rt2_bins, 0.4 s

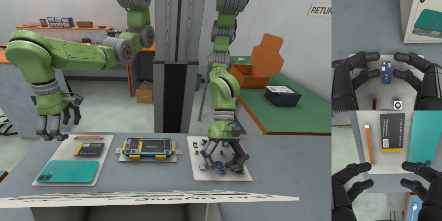R 473 -390 83, 0 0 -100, 100 0 0, 52, tips 18 -34 133, 18 34 133, -18 34 133, -18 -34 133. L 571 118 26, 62 0 -79, 0 -100 0, 23, tips 18 19 131, 18 -19 131, -18 -19 131, -18 19 131. Base. Camera 861 -71 440, -82 2 -57, 0 100 3

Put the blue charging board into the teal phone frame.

0 128 128 128 128 128 128 148 128 128 128 128 128 128 128 128 128 128 128 128 128 128 126 128 128 128 238 128 125 128 128 133 128 128 133 128 128 123 128 128 128 128
